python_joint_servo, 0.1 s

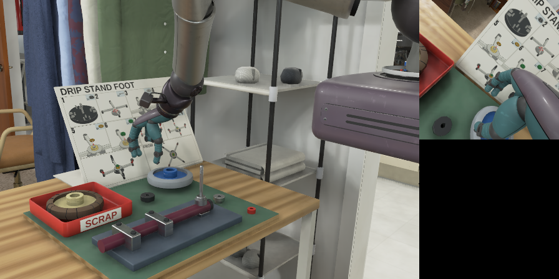R joints -32 79 -45 82 -55 -32 89, 683 60 114, 4 0 -100, 99 15 4, 56, tips 15 11 124, 24 82 125, 6 82 125, -10 40 66, -22 39 59. Torso joints 887. Camera -183 664 447, 70 -66 -26, -68 -73 3
arm.servo_j([-0.560, 1.377, -0.783, 1.427, -0.964, -0.554, 1.553])
arm.gripper.move(0.056)
arm.move_thumb(0.015, 0.011, 0.124)
arm.move_index(0.024, 0.082, 0.125)
arm.move_middle(0.006, 0.082, 0.125)
arm.move_ring(-0.010, 0.040, 0.066)
arm.move_little(-0.022, 0.039, 0.059)
torso.move(0.887)

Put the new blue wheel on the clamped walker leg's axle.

arm.servo_j([-0.452, 1.412, -0.810, 1.401, -0.960, -0.640, 1.498])
arm.move_thumb(0.014, 0.011, 0.124)
arm.move_index(0.023, 0.082, 0.125)
arm.move_ring(-0.010, 0.040, 0.065)
arm.move_little(-0.021, 0.040, 0.059)
